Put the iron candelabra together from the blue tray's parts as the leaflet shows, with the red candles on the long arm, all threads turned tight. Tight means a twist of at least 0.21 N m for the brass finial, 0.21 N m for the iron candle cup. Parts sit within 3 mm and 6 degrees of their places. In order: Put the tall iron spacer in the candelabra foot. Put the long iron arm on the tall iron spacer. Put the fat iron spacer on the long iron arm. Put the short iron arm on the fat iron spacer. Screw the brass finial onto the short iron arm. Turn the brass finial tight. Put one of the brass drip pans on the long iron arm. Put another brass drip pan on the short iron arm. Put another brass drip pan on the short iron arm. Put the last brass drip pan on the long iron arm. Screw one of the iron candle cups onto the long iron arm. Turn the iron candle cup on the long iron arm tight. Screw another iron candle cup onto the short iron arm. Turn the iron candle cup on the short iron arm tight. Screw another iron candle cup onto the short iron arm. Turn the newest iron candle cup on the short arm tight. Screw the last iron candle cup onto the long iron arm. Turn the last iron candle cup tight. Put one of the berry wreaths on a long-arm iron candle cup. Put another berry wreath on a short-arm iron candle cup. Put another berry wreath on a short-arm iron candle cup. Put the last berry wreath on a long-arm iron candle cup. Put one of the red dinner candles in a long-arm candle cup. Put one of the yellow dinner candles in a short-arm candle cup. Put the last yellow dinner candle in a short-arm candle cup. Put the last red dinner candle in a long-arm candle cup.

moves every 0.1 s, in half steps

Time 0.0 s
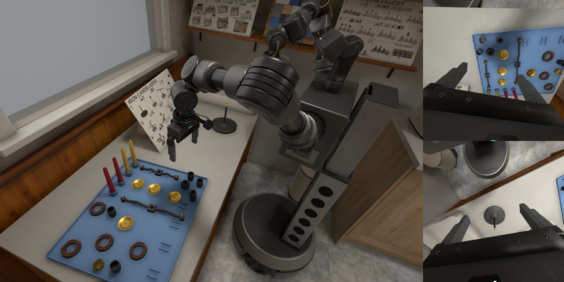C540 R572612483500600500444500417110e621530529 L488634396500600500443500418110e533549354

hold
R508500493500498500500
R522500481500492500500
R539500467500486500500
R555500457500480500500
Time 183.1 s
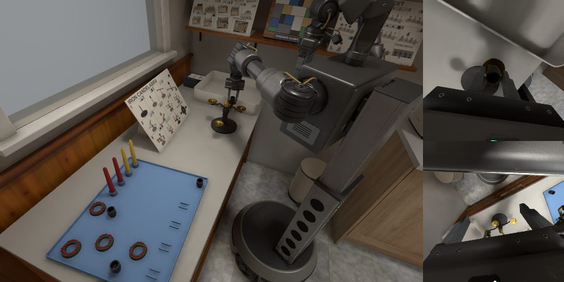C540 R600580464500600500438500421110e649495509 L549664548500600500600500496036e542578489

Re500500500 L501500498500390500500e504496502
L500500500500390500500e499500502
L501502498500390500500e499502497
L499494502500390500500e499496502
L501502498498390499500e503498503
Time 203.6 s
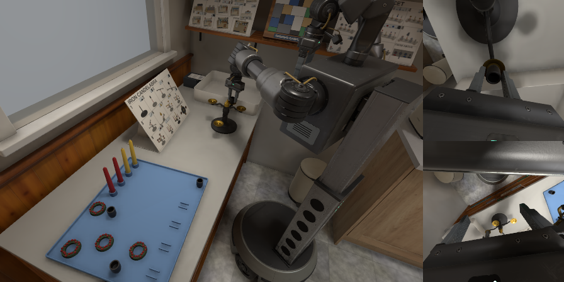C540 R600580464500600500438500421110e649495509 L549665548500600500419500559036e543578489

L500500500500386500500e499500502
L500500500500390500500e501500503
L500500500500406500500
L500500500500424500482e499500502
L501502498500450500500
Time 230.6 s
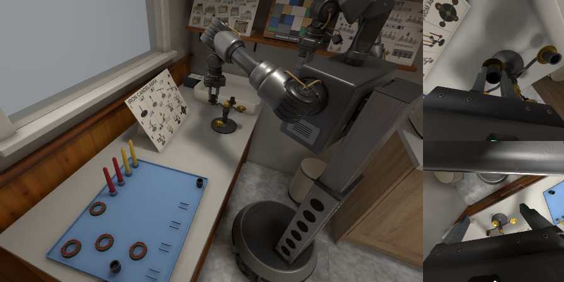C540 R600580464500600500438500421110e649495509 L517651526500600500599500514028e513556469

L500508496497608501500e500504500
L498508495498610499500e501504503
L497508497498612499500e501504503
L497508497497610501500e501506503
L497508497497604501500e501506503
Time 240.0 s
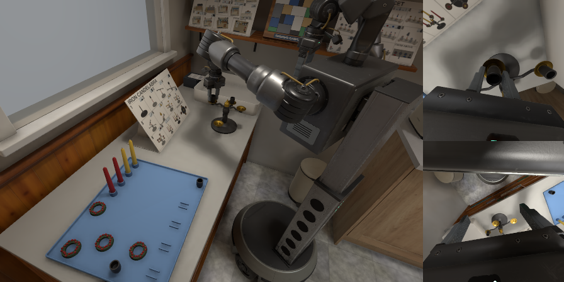C540 R600580464500600500438500421110e649495509 L517653526500600500582500558036e509564468

L500500500500394500500e502496501
L502500501500394500500e503500503
L500500500500394500500e503500503
L500500500500394500500
L500500500500394500500e500500500
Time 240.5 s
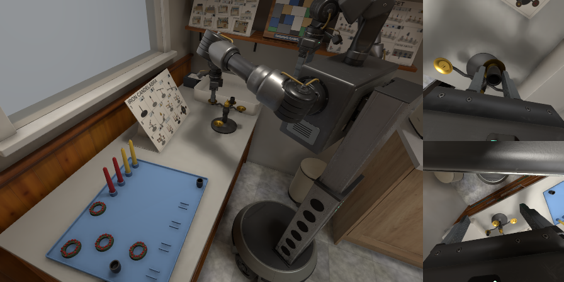C540 R600580464500600500438500421110e649495509 L517653526500600500499500600036e509564469

L501500498500394500500e502496501
L500500500500394500500e502496501
L500500500500394500500e502498501
L500498500500394500500e500500500
L501500498500394500500e500500500
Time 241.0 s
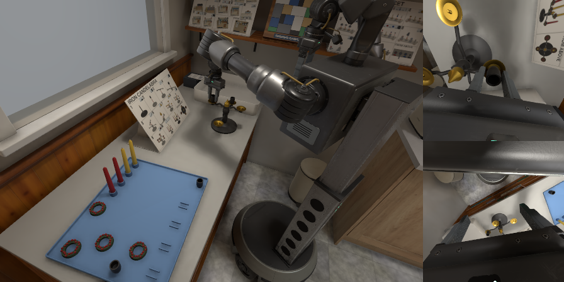C540 R600580464500600500438500421110e649495510 L517653526500600500417500555036e509564469

L500500500500394500500e500502500
L500500500500398500500e502498501
L500500500500412500500
L500498500500432500482e498504499
L500500500501452498500e500498500
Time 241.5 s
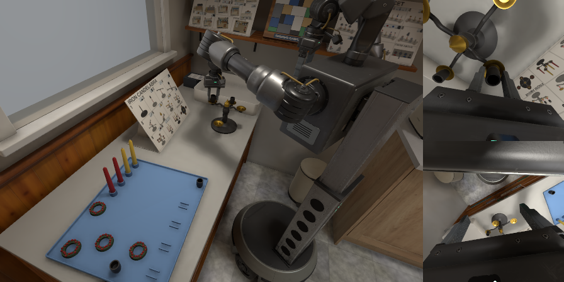C540 R600580464500600500438500421110e649495509 L517653526500600500402500480034e509565469

L500500500501472498500
L498500499500496500500e503488499
L498500499500516500500
L498500499500542500500
L498500499500564500500
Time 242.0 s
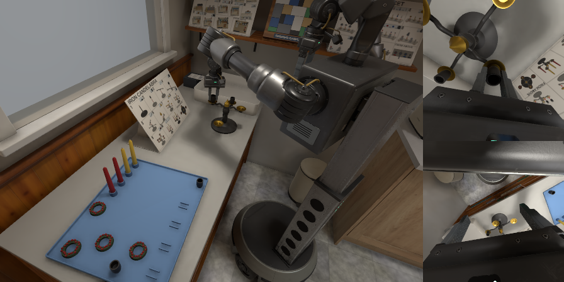C540 R600580464500600500438500421110e649495509 L517653526500600500400500493028e510562469

L498500499500584500500
L498500499500600500500
L500500500500606500500
L500500500500610500500
L501500498500608500500
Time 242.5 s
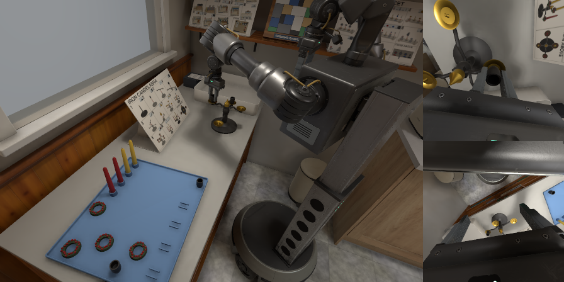C540 R600580464500600500438500421110e649495509 L517653526500600500434500575028e512558469

L501500498500608500500e502496501
L501500498500608500500e496504498
L501500498500606500500
L501500498500608500500e500500500
L501500498500608500500e496506498
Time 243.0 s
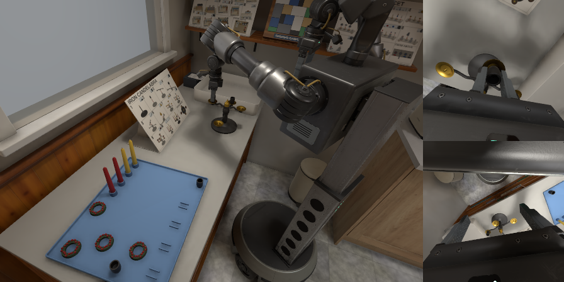C540 R600580464500600500438500421110e649495509 L517653526500600500527500596028e513556470

L501500498500608500500
L499500497500608500500e498502499
L499500497500608500500
L499500497500608500500e498502499
L499500497500606500500e496504498
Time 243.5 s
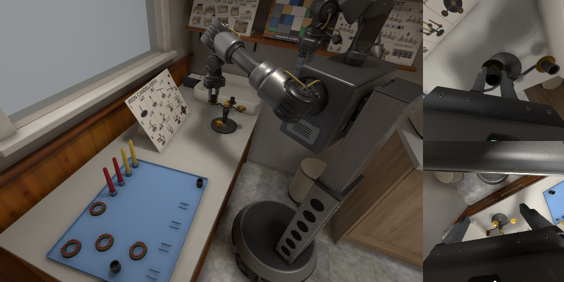C540 R600580464500600500438500421110e649495509 L517653527500600500595500531028e513556470

L499500497500606500500e496502498
L499500497500608500500e498500499
L499500497500606500500e500500500
L499500497500608500500e499498497
L499500497500608500500e498502499
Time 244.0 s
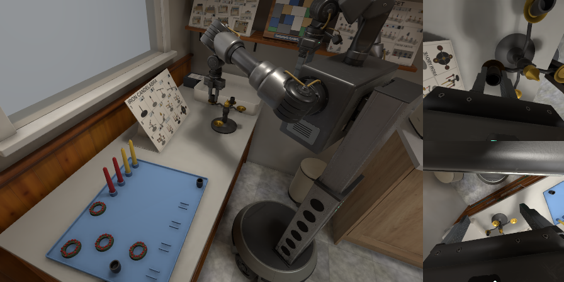C540 R600580464500600500438500421110e649495509 L517653527500600500579500439028e513557470

L499500497500608500500e496504498
L499500497500606500500
L499500497500590500500
L499500497500570500500
L499500497500540500500
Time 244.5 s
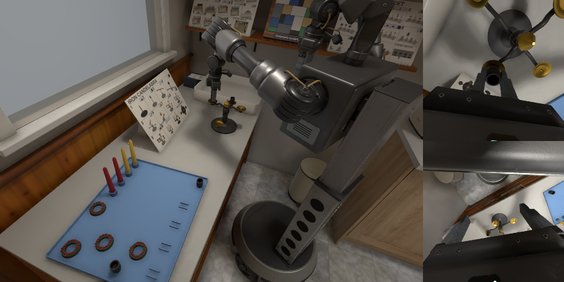C540 R600580464500600500438500421110e649495509 L517653526500600500512500401028e514555470

hold
hold
hold
L499500497500492500510
L499500497500480500508
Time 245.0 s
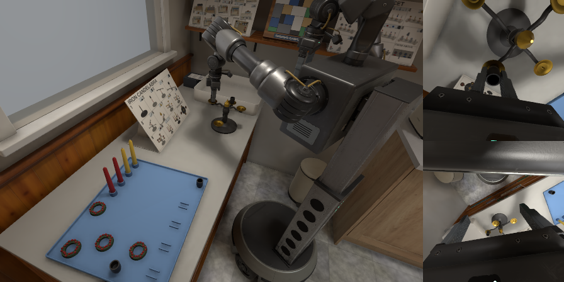C540 R600580464500600500438500421110e649495509 L517653526500600500512500401029e514554470

L499500497500458500500
L498500499500438500500
L498500499500416500500
L499500502500402500500
L502500501500396500500
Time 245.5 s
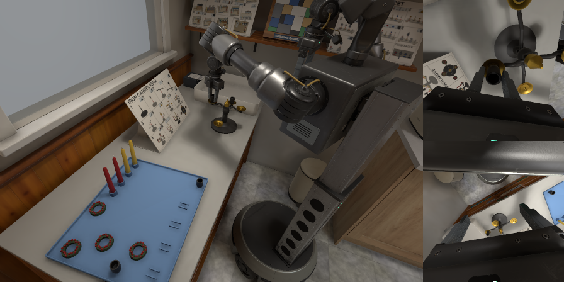C540 R600580464500600500438500421110e649495509 L517653526500600500573500431036e511559469

L502500501500396500500
L500500500500394500500
L500500500500396500500
L500500500500394500500e496508498
L500500500500396500500
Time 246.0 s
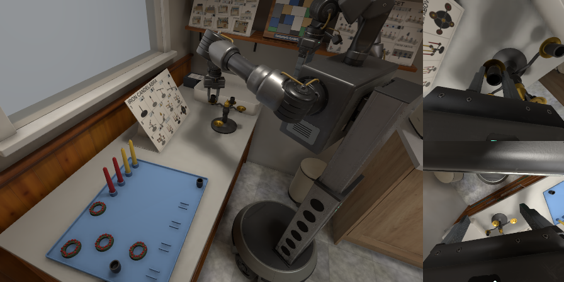C540 R600580464500600500438500421110e649495509 L517653526500600500598500521036e509564469

L501500498500394500500e500498500
L501500498500394500500e502494501
L502498501500396500500
L502500501500394500500e503500503
L498500499500394500500
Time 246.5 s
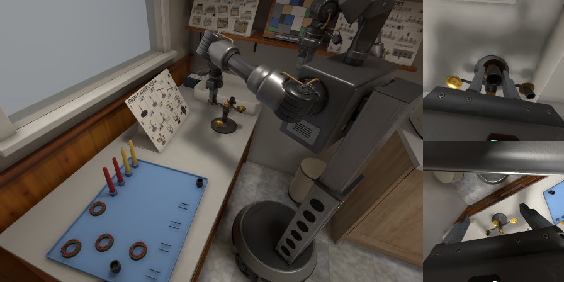C540 R600580464500600500438500421110e649495510 L517653526500600500539500592036e509564469

L500500500500394500500e502498501
L500500500498394499500e504498502
L500500500500396500500e502498501
L500498500500396500500e500498500
L501500498500394500500e500498500
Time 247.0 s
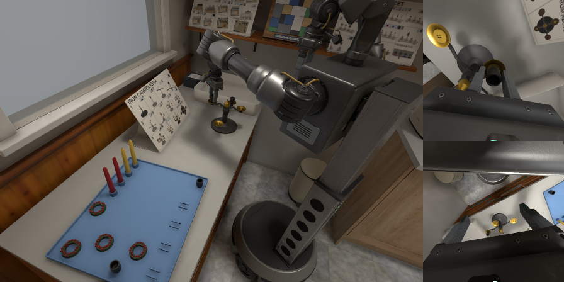C540 R600580464500600500438500421110e649495509 L517653526500600500446500584036e509564469

L500500500500394500500e500500500
L500500500500394500500e498504499
L500500500500394500500e502498501
L500500500500398500500
L501500498500412500500e502496501
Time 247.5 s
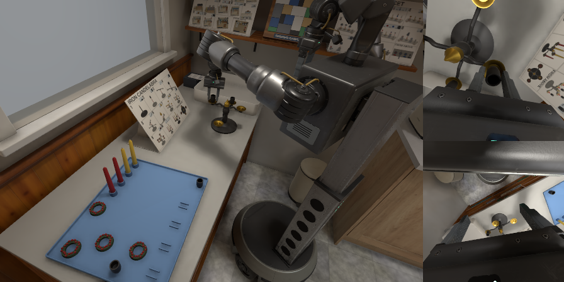C540 R600580464500600500438500421110e649495509 L517653526500600500400500506036e509565469

L501500498500432500482
L500498500500452500500
L500500500501472498500
L500500500500496500500
L500500500500516500500
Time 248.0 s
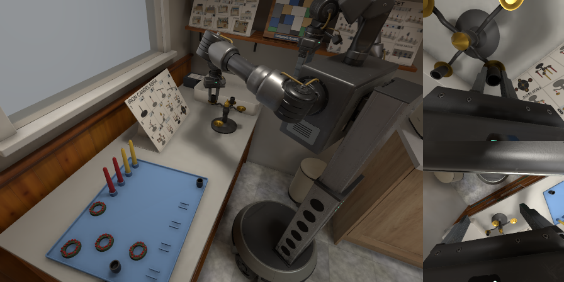C540 R600580464500600500438500421110e649495509 L517653526500600500402500479028e509565469

L498500499500542500500
L498500499500564500500e509480504
L500500500500586500500
L500500500500600500500
L500500500500606500500
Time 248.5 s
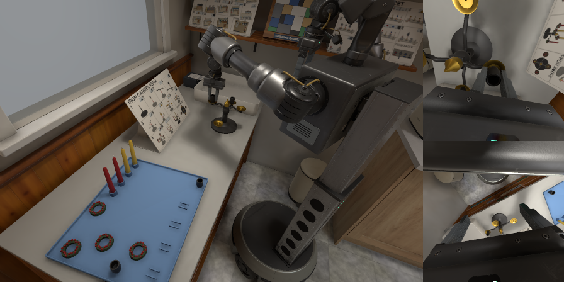C540 R600580464500600500438500421110e649495509 L517653526500600500412500547028e511561469

L500500500500606500500
L500500500500608500500
L500500500500610500500e506488501
L501500498500608500500e502498501
L501500498500606500500e498502499
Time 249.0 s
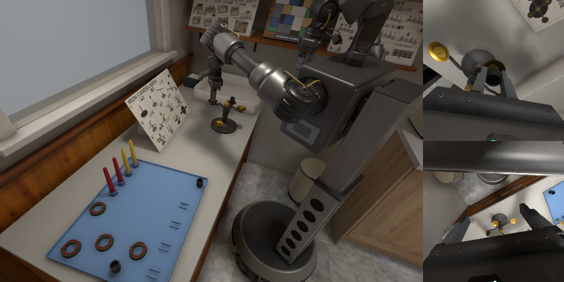C540 R600580464500600500438500421110e649495509 L517653526500600500490500600028e513557470

L501500498500608500500
L501500498500608500500e500498500
L501500498500606500500e496506498
L501500498500608500500
L502500496500608500500e498500499
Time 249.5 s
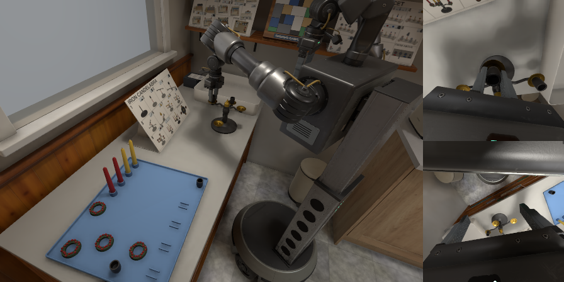C540 R600580464500600500438500421110e649495509 L517653527500600500578500563028e513557470

L502500496500608500500e495506498
L500500496500606500500
L500500496500606500500e498502499
L500500496500608500500
L500500496500606500500e498500499
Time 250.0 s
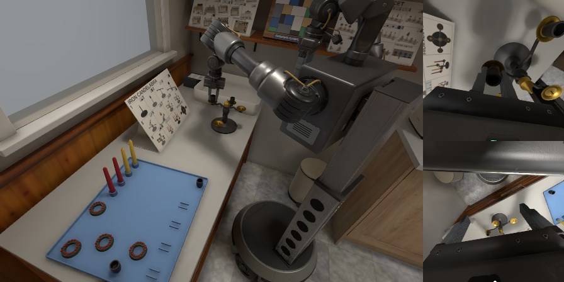C540 R600580464500600500438500421110e649495509 L517653527500600500595500470028e513557470

L500500496500608500500e495506498
L499500497500606500500
L497500497500608500500e500500500
L497500497500604500500e496504498
L497500497500590500500
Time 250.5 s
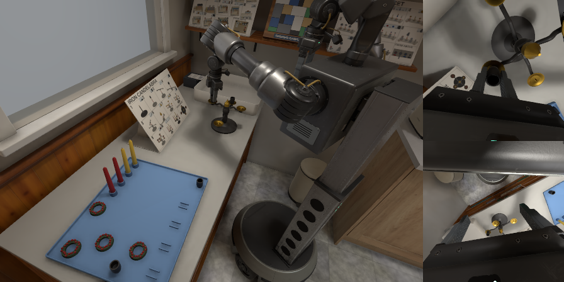C540 R600580464500600500438500421110e649495509 L517653527500600500531500405028e513557470

L497500497500570500500e502496501
L497500497500540500500
hold
hold
hold
L500500500500500500500
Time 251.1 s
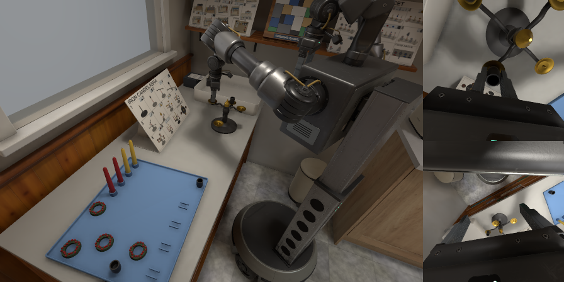C540 R600580464500600500438500421110e649495509 L518654526500600500506500400028e513556470

hold
hold
hold
L500500500500500500500
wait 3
L498500499500492500510
L496500498500480500508
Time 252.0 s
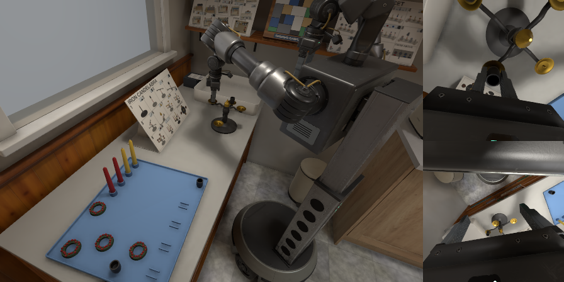C540 R600580464500600500438500421110e649495509 L518654526500600500508500400028e513556470

L496500498500460500500
L499500497500438500500
L500500500500416500500
L502500501500402500500
L502500501500394500500
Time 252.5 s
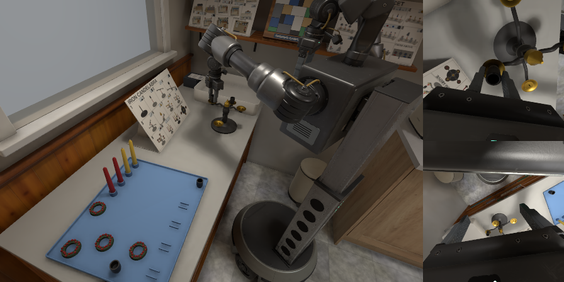C540 R600580464500600500438500421110e649495509 L517653526500600500564500423036e511560469

L501500498500394500500
L500500500500392500500
L500500500500392500500e499510502
L500500500500392500500e500500500
L502500501500394500500e502496501
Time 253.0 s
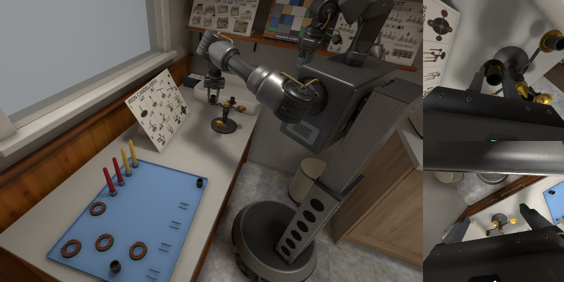C540 R600580464500600500438500421110e649495509 L517654526500600500600500510036e509564469

L500500500500392500500e500500500
L500500500500394500500e500502500
L500500500500394500500e502496501
L501500498500394500500
L501498498500392500500e500500500
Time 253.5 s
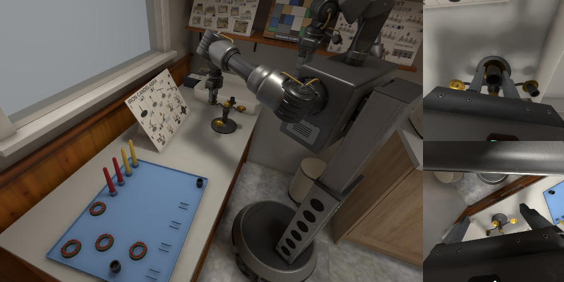C540 R600580464500600500438500421110e649495510 L517653526500600500548500588036e509565469

L500500500498392499500e502500501
L499500502500394500500e504494502
L500500500500394500500e502496501
L501500498500394500500
L500498500500394500500e500502500
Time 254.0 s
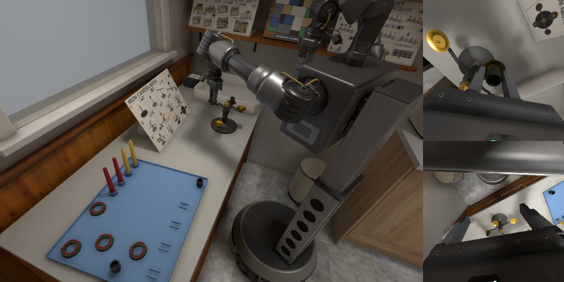C540 R600580464500600500438500421110e649495509 L517653526500600500453500589036e509565469

L500500500500394500500e500500500
L500500500500392500500e502496501
L501500498500392500500e500500500
L500500500500396500500e502498501
L500500500500410500500
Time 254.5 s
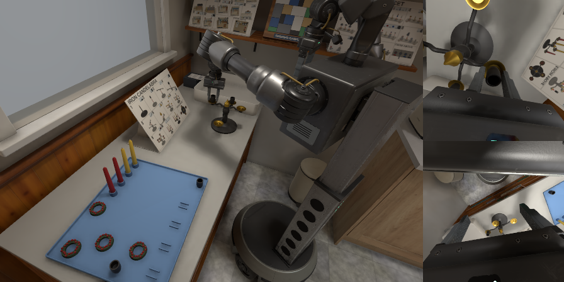C540 R600580464500600500438500421110e649495509 L517654526500600500401500512036e509565469

L500498500500430500482e500500500
L500500500500452500500
L502500501500472500500
L500500500500494500500
L498500499500516500500
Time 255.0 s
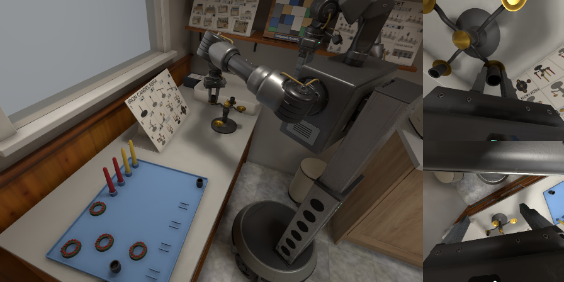C540 R600580464500600500438500421110e649495509 L517653526500600500403500474028e509565469

L498500499500542500500
L500500500500564500500
L500500500500586500500e508476501
L500500500500600500500
L500500500500608500500
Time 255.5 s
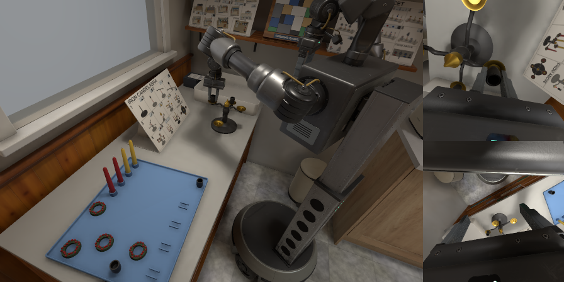C540 R600580464500600500438500421110e649495510 L517654526500600500407500536028e511561469

L500500500500608500500
L500500500500608500500
L500500500500608500500
L501500498500608500500e502496501
L501500498500606500500
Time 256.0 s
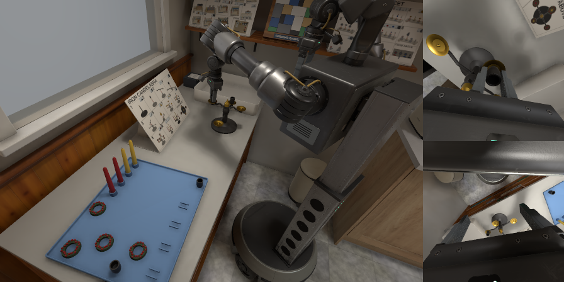C540 R600580464500600500438500421110e649495510 L517654526500600500478500598028e513557470

L501500498500606500500e500500500
L501500498500608500500e496506498
L501500498500608500500
L501500498500608500500e500500500
L501500498500608500500e495508498
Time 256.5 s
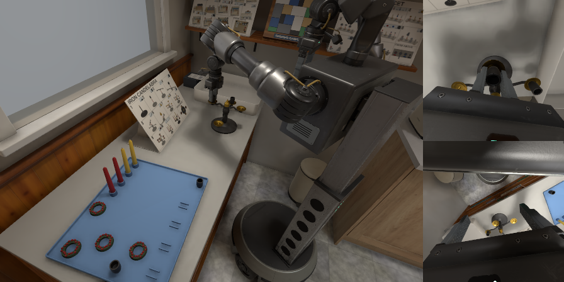C540 R600580464500600500438500421110e649495510 L517654527500600500569500572028e513557470

L501500498500606500500
L502500496500608500500e500500500
L500500496500608500500e498502499
L500500496500608500500e496502498
L499500497500606500500e498502499
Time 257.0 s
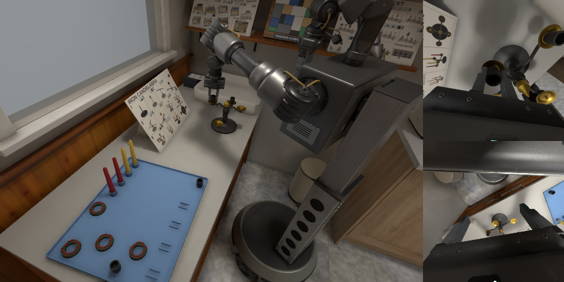C540 R600580464500600500438500421110e649495509 L517654527500600500598500482028e513557470

L499500497500606500500e498502499
L499500497500608500500e500500500
L499500497500608500500e498500499
L499500497500604500500e498502499
L499500497500590500500e498502499
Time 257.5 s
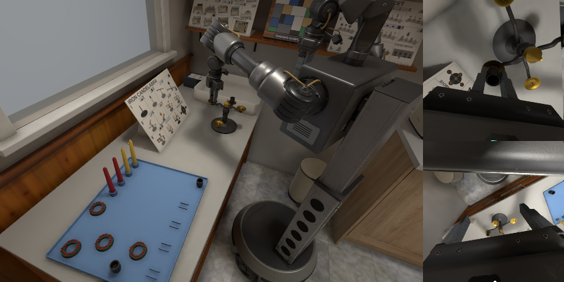C540 R600580464500600500438500421110e649495509 L517654527500600500540500408028e513557470

L497500497500568500500
L497500497500538500500
hold
hold
hold
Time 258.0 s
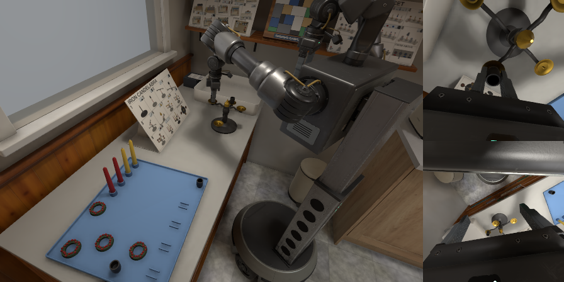C540 R600580464500600500438500421110e649495509 L517654526500600500509500400028e513557470

L498500499500492500510
L498500499500482500508
L498500499500460500500
L498500499500438500500
L500500500500416500500
